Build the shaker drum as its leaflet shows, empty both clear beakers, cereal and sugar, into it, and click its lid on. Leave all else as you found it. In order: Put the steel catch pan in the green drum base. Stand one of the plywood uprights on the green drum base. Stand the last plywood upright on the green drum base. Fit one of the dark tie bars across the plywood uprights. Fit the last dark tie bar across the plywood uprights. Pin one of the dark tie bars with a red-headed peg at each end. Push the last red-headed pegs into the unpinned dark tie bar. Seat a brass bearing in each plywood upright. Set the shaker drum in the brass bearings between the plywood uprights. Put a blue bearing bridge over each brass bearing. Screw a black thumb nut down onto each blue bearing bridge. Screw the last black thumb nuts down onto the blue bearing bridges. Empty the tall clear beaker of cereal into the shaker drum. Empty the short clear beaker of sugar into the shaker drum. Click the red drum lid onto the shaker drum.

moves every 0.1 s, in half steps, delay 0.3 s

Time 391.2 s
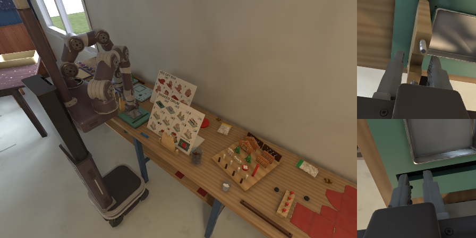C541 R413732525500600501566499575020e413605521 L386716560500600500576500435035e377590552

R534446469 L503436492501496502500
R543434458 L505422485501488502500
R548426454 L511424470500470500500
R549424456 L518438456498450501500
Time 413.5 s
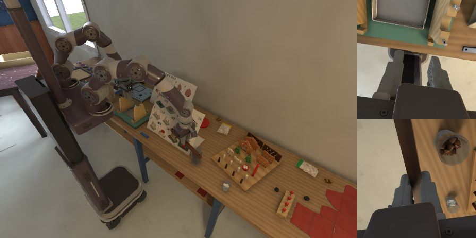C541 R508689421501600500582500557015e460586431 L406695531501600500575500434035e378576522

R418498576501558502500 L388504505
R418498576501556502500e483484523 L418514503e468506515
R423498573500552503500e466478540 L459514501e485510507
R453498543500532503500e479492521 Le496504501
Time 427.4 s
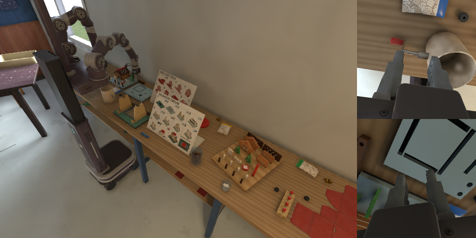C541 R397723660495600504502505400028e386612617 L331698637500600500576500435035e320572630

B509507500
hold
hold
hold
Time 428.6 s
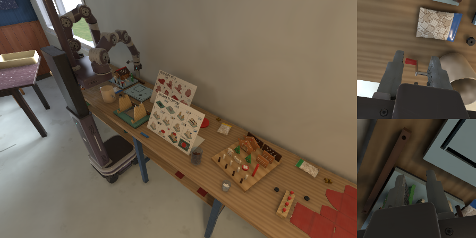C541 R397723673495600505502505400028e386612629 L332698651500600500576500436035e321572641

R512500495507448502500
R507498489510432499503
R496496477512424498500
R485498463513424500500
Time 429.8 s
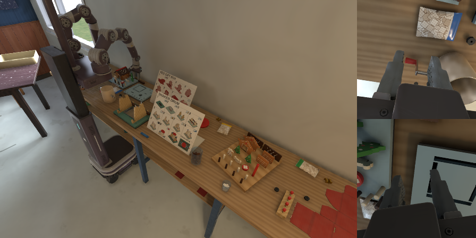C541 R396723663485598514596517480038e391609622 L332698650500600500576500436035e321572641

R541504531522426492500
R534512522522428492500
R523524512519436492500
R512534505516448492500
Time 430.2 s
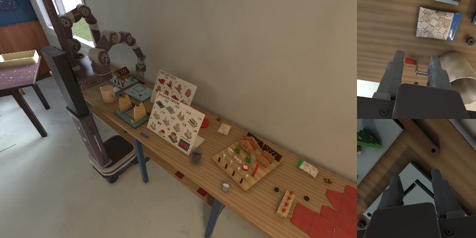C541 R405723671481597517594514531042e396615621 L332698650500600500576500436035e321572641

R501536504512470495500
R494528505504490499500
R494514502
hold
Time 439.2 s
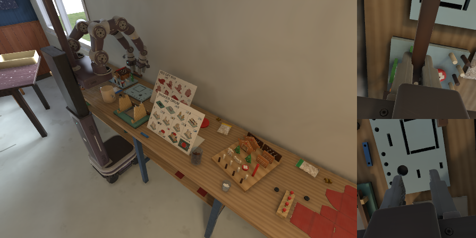C541 R416690626477595521564499576036e399580588 L388712672500600500435501424015e350600650

L497468500
L497474500498500501500
L497484497
hold
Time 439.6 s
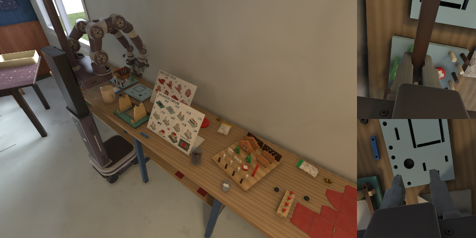C541 R416687621476595520564500577036e398577584 L388709672501600500435501424015e349597650

hold
hold
B498498500
L497498500 B491493500
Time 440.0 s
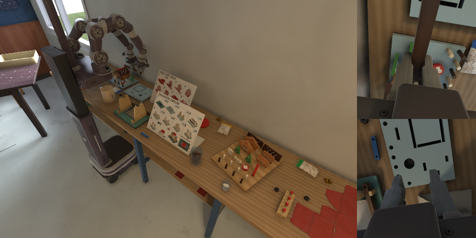C541 R416687621476595520564500577036e398577584 L388705672500600500435500424015e349595650

B481486499
B472479499
B464472499
B457466499
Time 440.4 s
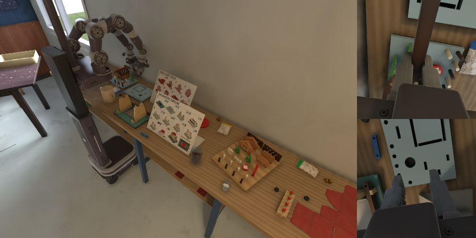C541 R416687618476595519564500577036e397576579 L388706668500600499435499424015e348595645

B453463498
B451462498
B450461498
B452463498
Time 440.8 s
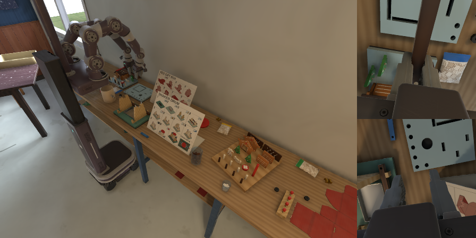C541 R415687593477595520565500576036e397576556 L387705643500600500435500424015e348594622

B455465498
B460469498
R497498503 B467475499
B476482499
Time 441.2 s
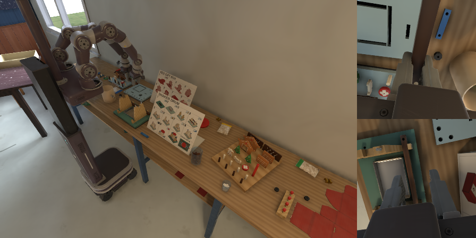C541 R414687565477595520565500576036e396577529 L387705616500600500435500424015e348595595

B485489500
B494494500
B500492500
B501481500
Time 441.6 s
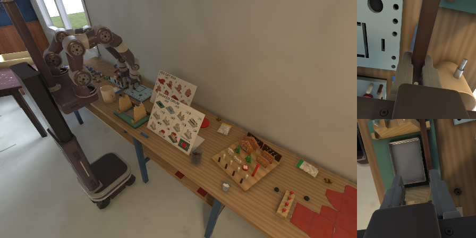C541 R413687550477595521565499576036e395577515 L386705601500600500434500425015e347595581

B500468501
B500457501
B500448501
B500443501
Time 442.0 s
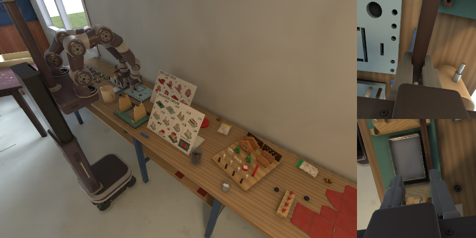C541 R418687548477595520565500576036e401577510 L391706599500600499435499424015e353595576

B500441501
B500442501
B500446501
B500453501
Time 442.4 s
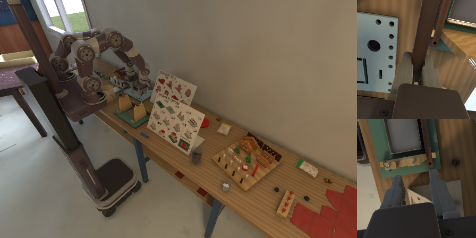C541 R438687530477595520565500576036e420577494 L411705581500600500435500424015e371595560

B500461500
B500471500
B500484500
hold
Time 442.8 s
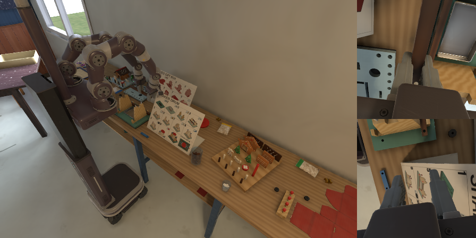C541 R454687517476595520565500576036e436576480 L427705568500600500435500424015e387595546

hold
hold
hold
hold
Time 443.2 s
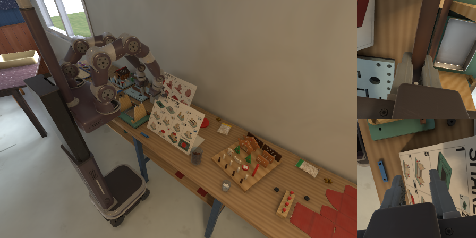C541 R457687515477595520565500576036e438576478 L429705566500600500435500424015e390595544

hold
hold
hold
hold
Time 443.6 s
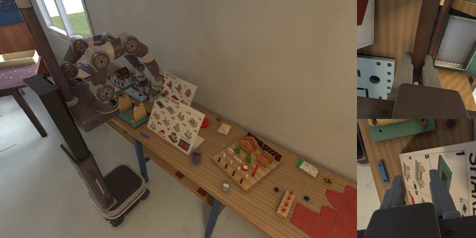C541 R457687515477595520565500576036e439576478 L429705565500600500435500424015e390595544

L494476500
L491452492
L471440472
L449442449
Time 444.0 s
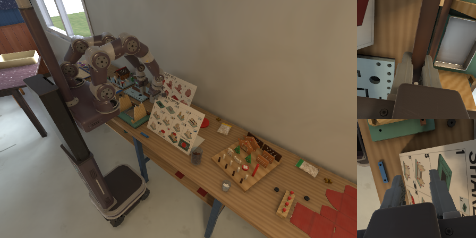C541 R457687515477595520565500576036e439577478 L429704566500600500435500424015e390593543

L430460433
L420484427
L416498422
L419504422
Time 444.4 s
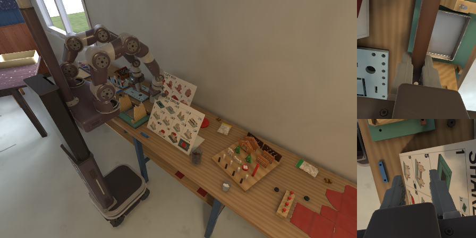C541 R457687515476595520565500576036e439576478 L420693556501600500435501424015e382580537

L422518427
L429538434
L451566455
L476590478
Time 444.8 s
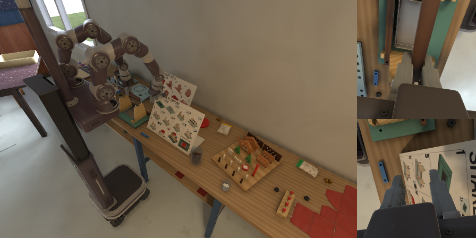C541 R457687515477595520565500576036e439577478 L405693542501600500435501424015e376574530

L492596494
L497592500
L497582500
L496570498
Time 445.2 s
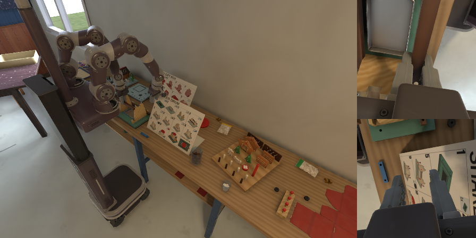C541 R457687515477595520565500576036e439577478 L397709534499600499435499424015e380582528

L497552497
L499536498
L498518501
L498504501
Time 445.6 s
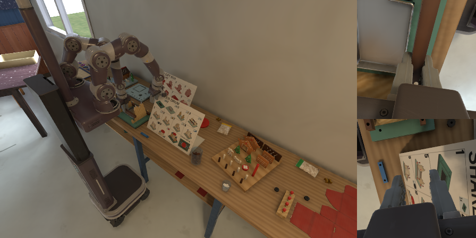C541 R457687515477595520565500576036e439577478 L397727534499600500435499424015e387599530

hold
hold
hold
L497502500
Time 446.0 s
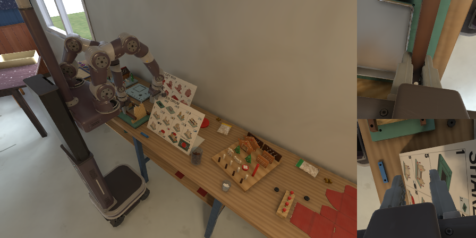C541 R457687515477595520565500576036e439577478 L397730534500600500435500424015e386604530

L498506501502500499500
L498508501e512508505
Re500500500 L499508498e522508508
L499508498e516508507
L499510498e505510506
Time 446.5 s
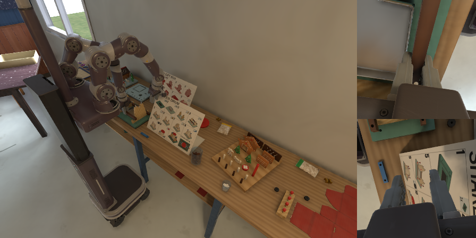C541 R457687515477595520565500576036e439576478 L397732534500600500435500424015e388606531

L497508500e501510504
L497508500e504510505
L497510500
L497510500
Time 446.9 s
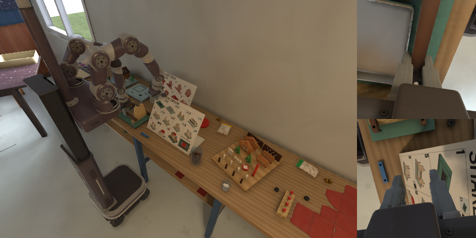C541 R457687515477595520565500576036e439577478 L397734534500600500435500424015e390607531

L499508498
L499508498
L499508498
L497508500
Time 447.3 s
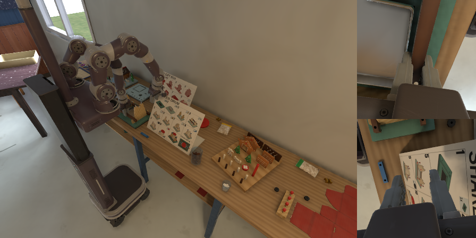C541 R457687515477595520565500576036e439577478 L397737534500600500435500424015e391610532

L497508500
L497508500
L499508498
L497508500
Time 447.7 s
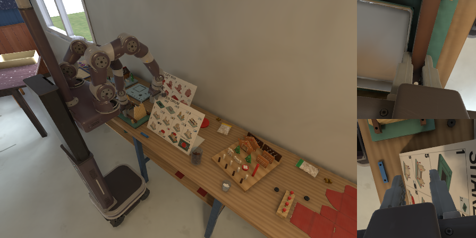C541 R457687515477595520565500576036e439577478 L397739534500600500435500424015e391612532

L497512500
L499498498
hold
hold
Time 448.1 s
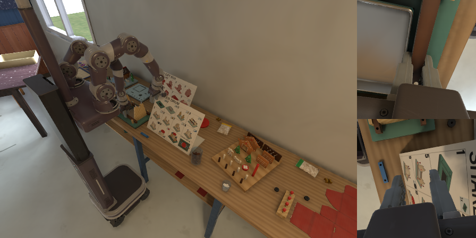C541 R457687515477595520565500576036e439577478 L397740534501600500435501424015e391613532

hold
hold
hold
L497500500500500500513
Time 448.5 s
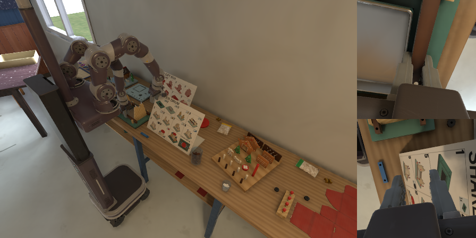C541 R457687515477595520565500576036e439577478 L397739534500600500435500424015e391613532

hold
hold
hold
hold
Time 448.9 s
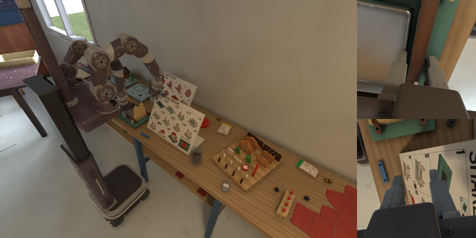C541 R457687515477595520565500576036e439577478 L397739534501600500435501424028e391613532

hold
L497482500
L496460498
L492438494
L487422488
L480412480
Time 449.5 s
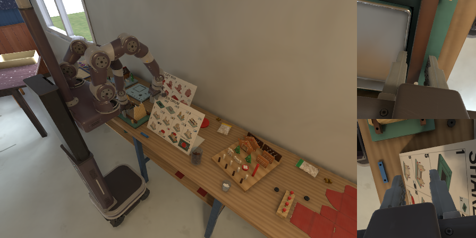C541 R457687515477595520565500576036e439577478 L397735534501600500435501424028e390609531

L477410475e453416472
L478422474
L479434478
L486452486
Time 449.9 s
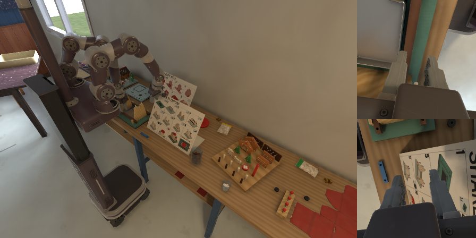C541 R457687515476595520565500576036e439577478 L393717530501600500435501424028e383591527

L492468491
L495484494e486488493
Le493498498
hold
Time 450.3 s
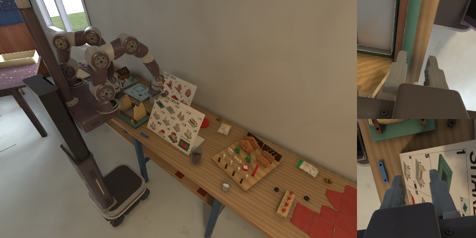C541 R457687515477595520565500576036e439577478 L390706526501600500435501424028e377581523

hold
hold
B500498500
B500494500
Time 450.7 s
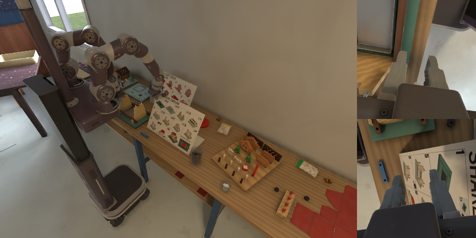C541 R457687515477595520565500576036e438577478 L390706526501600500435501424028e376580522

B500488500
B500484500
L502498496500500500500 B500479500
B500475500
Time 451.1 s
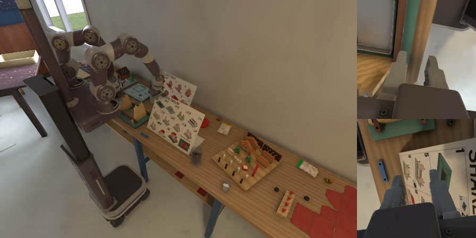C541 R458687514477595520565500576036e440577476 L391706525501600500435500424028e378580521

B500471500
B499467500
B499462500
B500458500
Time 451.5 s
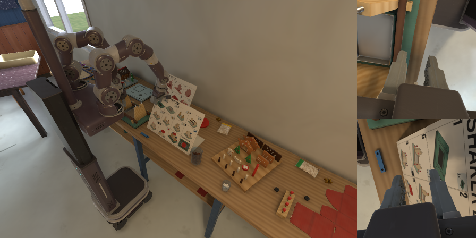C541 R466687508477595520565500576036e446577471 L399706519501600500435500424028e384580516

B500455500
B500452500
B500449500
B500444500
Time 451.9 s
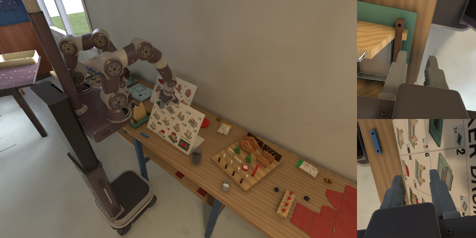C541 R480687495477595520565500576036e462577457 L414706506501600500435500424028e400580502

B499442500
B499440500
B499437500
B500435500
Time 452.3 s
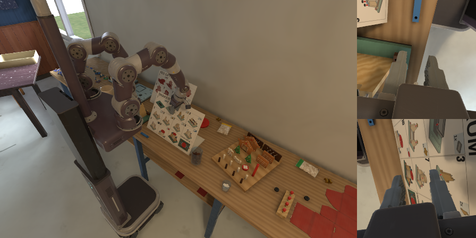C541 R499687479477595520565500576036e480577442 L432706491501600500435500424028e418580487

B500434501
B500431501
B499430500
B499430500
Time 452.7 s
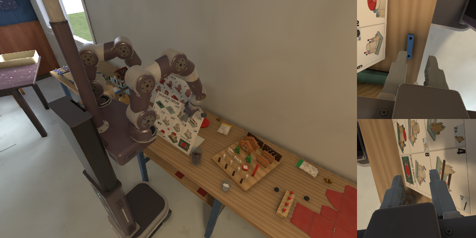C541 R520687461477595520565500576036e502577423 L453706472501600500435500424028e440580468

B499428500
B500429500
L497500500 B500427500
B499428500
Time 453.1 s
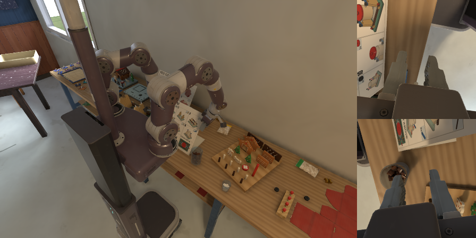C541 R544687440477595520565500576036e526577403 L477706451501600500435500424028e463580448

B499430500
B500431500
B500431500
B499433500
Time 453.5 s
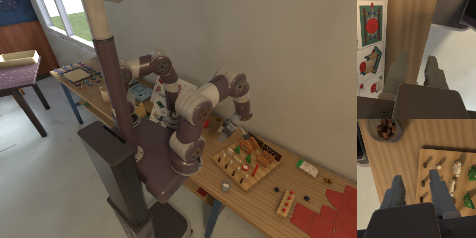C541 R569687420476595520565500576036e550577382 L502706431501600500435500424028e487580427

B499434500
B500436500
B500438500
B499440500
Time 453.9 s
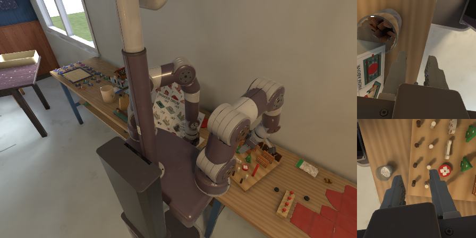C541 R591687400476595520565500576036e573577363 L524706411501600500435500424028e510580408

B499443500
B500446500
B500450500
B500453500
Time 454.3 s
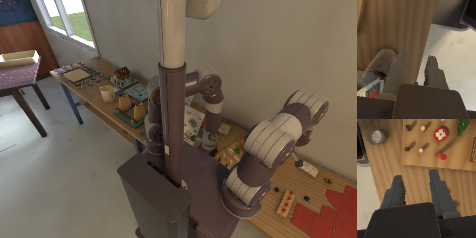C541 R609687385476595520565500576036e588577350 L542706396500600500435500424028e525580395

B500457501
B500462501
B499464500
B499469500
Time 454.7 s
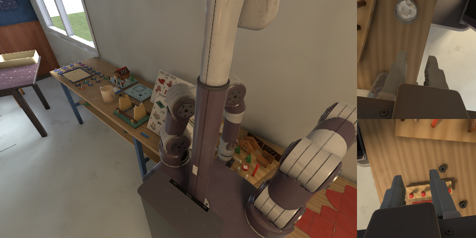C541 R627687370476595520565500576036e608577333 L560706381500600500435500424028e546580377

B500473500
B500477500
B500482500
B500487500
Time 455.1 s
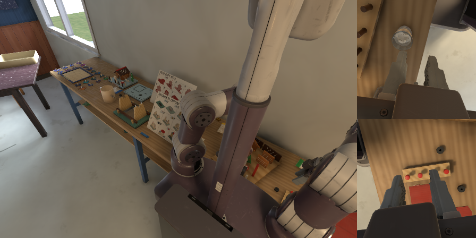C541 R637687361476595520564500576036e617577325 L570706372501600500435500424028e554580370

B500492500
B500496500
hold
hold
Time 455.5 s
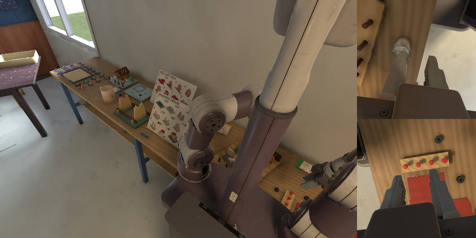C541 R643687357476595520565500576036e623577320 L576706368500600500435500424028e561580365

hold
hold
R504498476 L515502493502512499500
R507498452 L537508488504524499503
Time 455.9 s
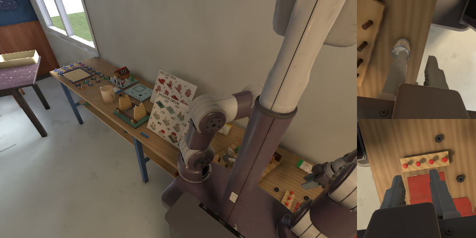C541 R643687357477595520565500576036e624577319 L576706368501600500435500424028e562580364

R514498426 L560512478506538500500
R520498405 L576516473507550499500
R522498395 L586518472509556498500
R521500394 L591518471509558498503
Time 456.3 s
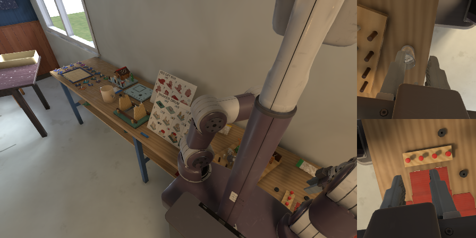C541 R644687350477595520565500576036e625576316 L581707366501600502426502433031e563582362

R521500394 L591518471510558499500
R519498395 L591518471508560501500
R517498402 L591518471508560501500
R516500416 L589518472508558501500
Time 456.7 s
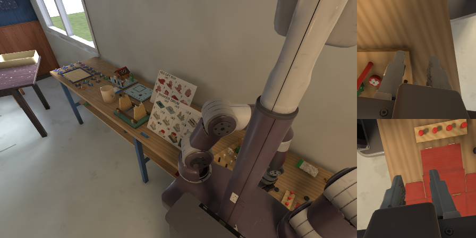C541 R650687325476595521565499576036e627575302 L603712359503600509403505474034e574591353

R511498439 L589518472510558502500
R506498461 L586520472510556502503
R502498480 L566530473508546501500
L545538476506534500500
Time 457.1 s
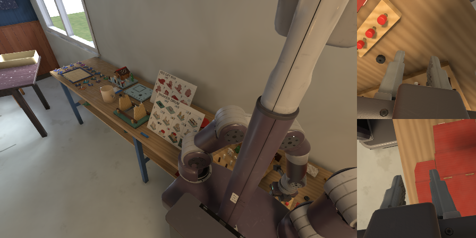C541 R653687307476595521565499576036e629575293 L623716352505599514402502519034e584601347

L521534482502518499500
L501526489500506497500
L496514495
hold
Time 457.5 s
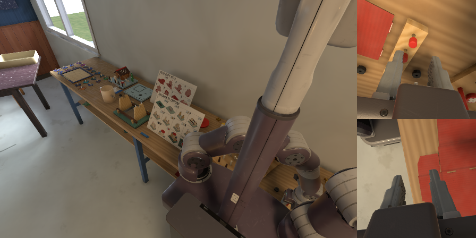C541 R654687304476595520565500576036e629575292 L634724347507598517410499544037e589612343

L497498500
hold
L497500500
L500514503
L503528503
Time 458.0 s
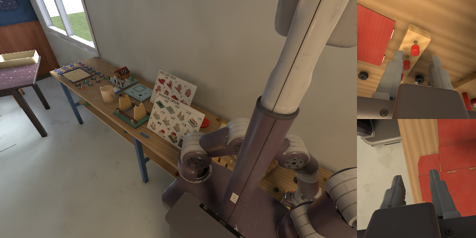C541 R654687304476595520564500576036e629575292 L634726346508598517410500544037e589613342

L501536504
L502536506
L502528506
L498520504
